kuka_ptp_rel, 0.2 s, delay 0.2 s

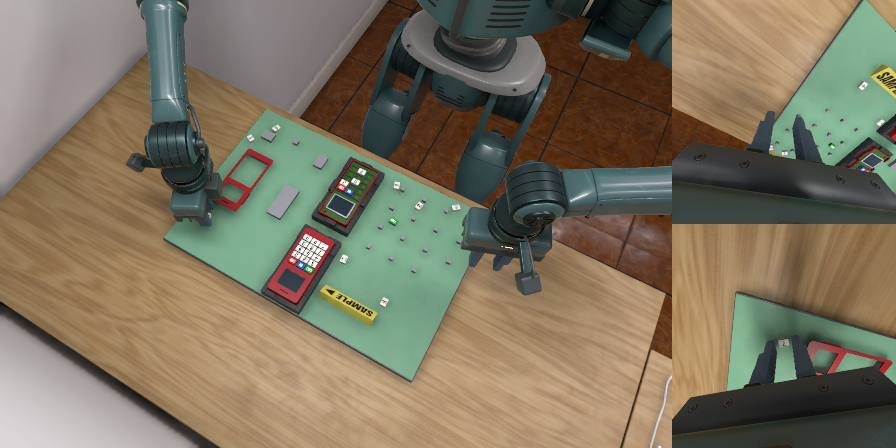R joints 94 39 -116 76 -81 68 -83, 543 -262 33, 0 0 -100, -88 -48 0, 23. L joints 95 51 -100 113 -90 83 -98, 419 204 114, 0 0 -100, 34 -94 0, 27. Torso joints 419. Base. Camera 791 139 838, -39 -21 -90, -49 87 1

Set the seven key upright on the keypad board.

R: PTP_REL {A1 -0.08, A2 -0.05, A3 -0.01, A4 -0.10, A5 0.00, A6 -0.02, A7 -0.07}
R: GRIP(11.6)
